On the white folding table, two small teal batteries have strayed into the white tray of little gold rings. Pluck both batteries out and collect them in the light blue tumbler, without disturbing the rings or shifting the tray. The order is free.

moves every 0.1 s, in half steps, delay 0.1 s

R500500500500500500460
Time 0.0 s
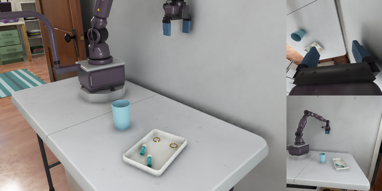C523 R534541509500600500585500553094e467475540

R495506488500502500460
R490514469497508500460
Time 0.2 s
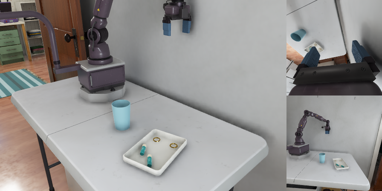C523 R534541509500600500585500553082e467475540

R481528443494512500460
R476538421494512500475
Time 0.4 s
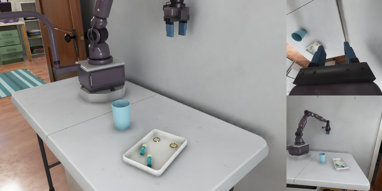C523 R532544503500600498587501549033e467475538

R471546409494514500500
R468550406493514501500
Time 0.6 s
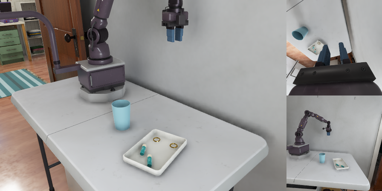C523 R529549493500600496589502545028e469477535

R468550406493514501500
R470550408493514498500
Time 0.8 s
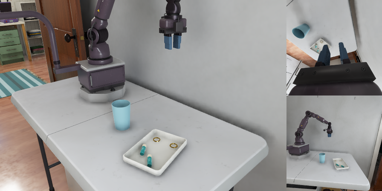C523 R525554483499600494592503540028e471479531

R470552408493514498500
R471554409493514498500
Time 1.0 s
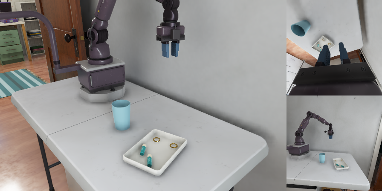C523 R523558476500600492593503536028e472480529

R471554409493514498500
R471556409493514498500
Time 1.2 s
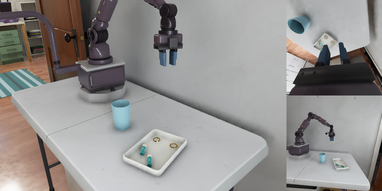C523 R519565464500599489595503530028e475485521

R472556411493514498500
R472558411493514498500
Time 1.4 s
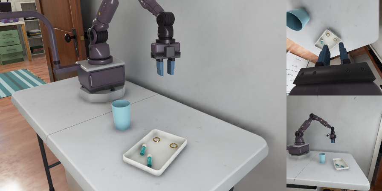C523 R516572454500599487597503525028e477489515

R471560412493514498500
R471560412493514498500
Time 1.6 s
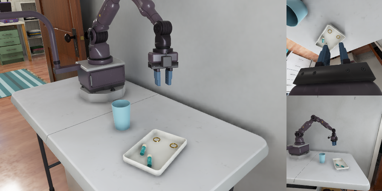C523 R512578445500599485598503520028e479494509

R472562414493514498500
R473562415493514498500
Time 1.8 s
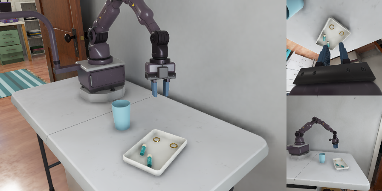C523 R510583438499599483599503516028e479497506

R475564417493514498500
R475566417493514498500
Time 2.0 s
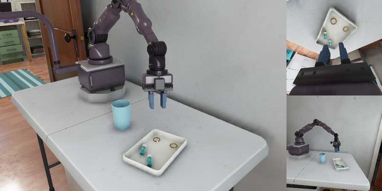C523 R507590429499598481599503511028e479505500

R474570420492512496500
R476572421492512496500
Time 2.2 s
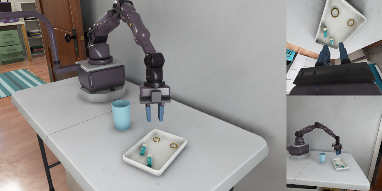C523 R504597420499598479600503506028e479513494

R480566436492512496500
R487554453495512497500
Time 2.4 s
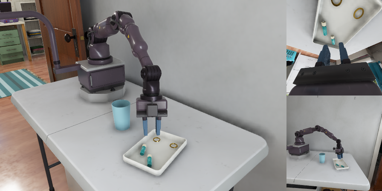C523 R501606411499597476600501500028e477528487

R494536471496508498500
R496522483
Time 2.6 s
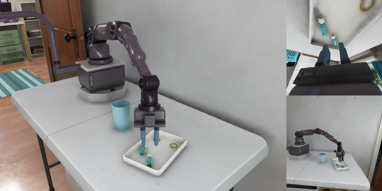C523 R500610408499597475600500497028e477532485

R499512493
R499508496499500498500
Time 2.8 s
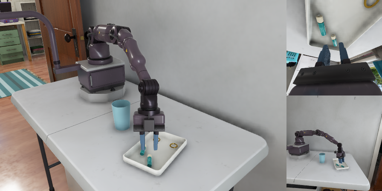C523 R500612406499597474600501496028e476536484

hold
hold
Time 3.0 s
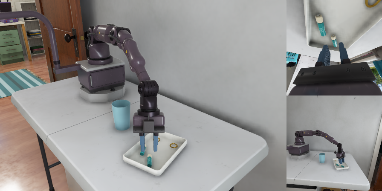C523 R500613406499597474600500496028e476537484

R502502499
R502516499
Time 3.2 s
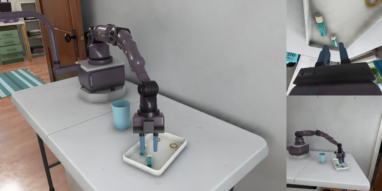C523 R500613406499597474600500496028e476537484

R502530496
R501536492
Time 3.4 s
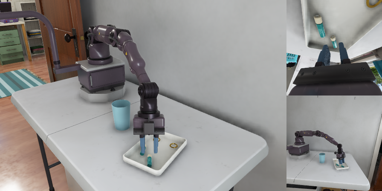C523 R500615406499597474600500496028e476539484

R499534490500502500500
R499528493
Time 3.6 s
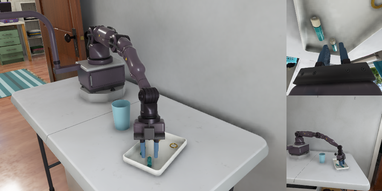C523 R500620405499597474600500496028e475547483

R500518497
R499508498
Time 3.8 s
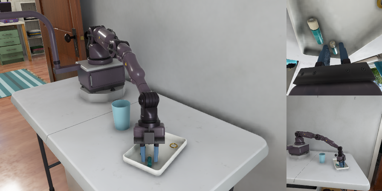C523 R500622404499597474600500495028e474550483

hold
R500502500
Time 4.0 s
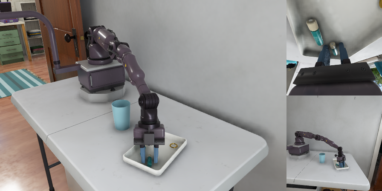C523 R500622404499597474600500495028e474551483

R500500500500500500472
hold
